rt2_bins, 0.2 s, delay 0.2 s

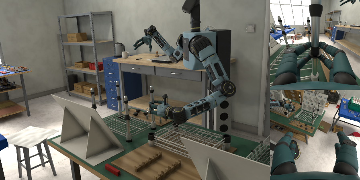R 390 -348 418, 39 74 -55, 91 -40 11, 112, tips 19 -66 131, 19 66 131, -19 66 131, -19 -66 131. L 368 288 147, 56 -83 0, -83 -56 0, 13, tips 19 15 130, 19 -15 130, -19 -15 130, -19 14 130. Base. Camera 446 1678 627, 1 -96 -26, -100 0 -7

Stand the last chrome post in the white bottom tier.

0 128 128 128 128 128 128 0 128 128 128 128 128 128 128 128 128 128 128 128 128 128 125 128 128 128 255 128 128 128 128 128 128 128 128 128 128 128 128 128 128 128
